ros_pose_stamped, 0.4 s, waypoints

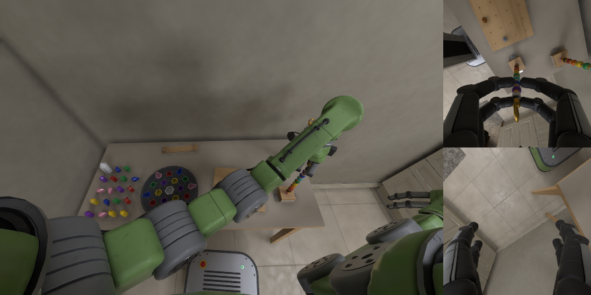R 300 -634 219, 0 0 -100, 51 86 0, 126, tips 18 -74 147, 18 74 147, -18 74 147, -18 -74 147. L 431 -266 276, 0 0 -100, 91 -41 0, 6, tips 18 11 131, 18 -11 131, -18 -12 131, -18 12 131. Base. Camera 106 0 818, 58 4 -81, 6 -100 0
right_pose: {position: {x: 0.3002, y: -0.6339, z: 0.2192}, orientation: {x: -0.266, y: -0.964, z: 0.000, w: 0.001}}
right_gripper: {position: 0.1261}
right_thumb: {thumb_x: 0.0184, thumb_y: -0.0738, thumb_z: 0.1467}
right_index: {index_x: 0.0184, index_y: 0.0737, index_z: 0.1467}
right_middle: {middle_x: -0.0184, middle_y: 0.0737, middle_z: 0.1467}
right_ring: {ring_x: -0.0184, ring_y: -0.0737, ring_z: 0.1467}
left_pose: {position: {x: 0.4315, y: -0.2657, z: 0.2763}, orientation: {x: 0.840, y: 0.543, z: 0.000, w: 0.002}}
left_gripper: {position: 0.0063}
left_thumb: {thumb_x: 0.0184, thumb_y: 0.0113, thumb_z: 0.1306}
left_index: {index_x: 0.0184, index_y: -0.0110, index_z: 0.1306}
left_middle: {middle_x: -0.0184, middle_y: -0.0123, middle_z: 0.1311}
left_ring: {ring_x: -0.0184, ring_y: 0.0119, ring_z: 0.1311}
base: {forward: 0.0000, left: 0.0000, turn_left: 0.000}

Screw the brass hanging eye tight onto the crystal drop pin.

right_pose: {position: {x: 0.3002, y: -0.6338, z: 0.2192}, orientation: {x: -0.266, y: -0.964, z: 0.000, w: 0.001}}
left_pose: {position: {x: 0.4414, y: -0.2779, z: 0.2766}, orientation: {x: 0.994, y: 0.113, z: 0.002, w: 0.001}}
left_gripper: {position: 0.0065}
left_thumb: {thumb_x: 0.0184, thumb_y: 0.0112, thumb_z: 0.1306}
left_index: {index_x: 0.0184, index_y: -0.0112, index_z: 0.1299}
left_middle: {middle_x: -0.0184, middle_y: -0.0052, middle_z: 0.1271}
left_ring: {ring_x: -0.0184, ring_y: 0.0050, ring_z: 0.1271}
base: {forward: -0.0001, left: 0.0000, turn_left: 0.000}
